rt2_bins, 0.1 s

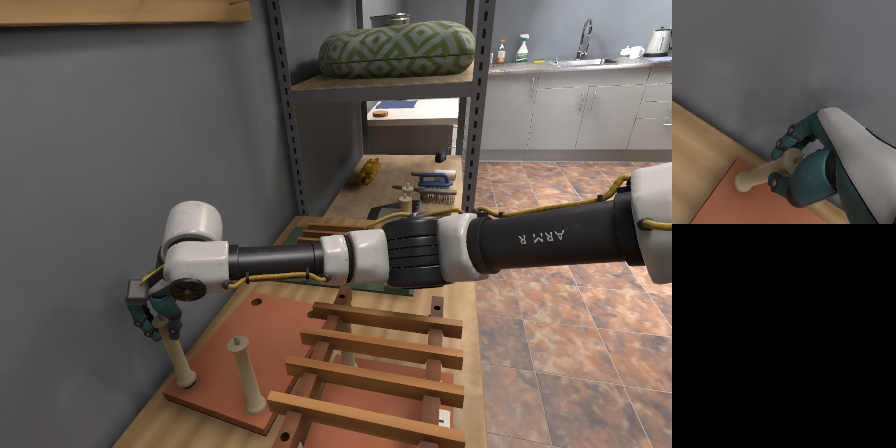R 444 -725 159, 1 -2 -100, 67 -74 2, 14, tips 15 30 124, 24 57 125, 6 61 125, -10 43 56, -22 42 51. Base. Camera 415 -169 583, -45 -76 -47, -83 54 -9

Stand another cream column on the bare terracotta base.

0 128 128 126 128 128 128 254 128 128 128 128 128 128 128 128 128 128 128 128 128 128 128 128 128 128
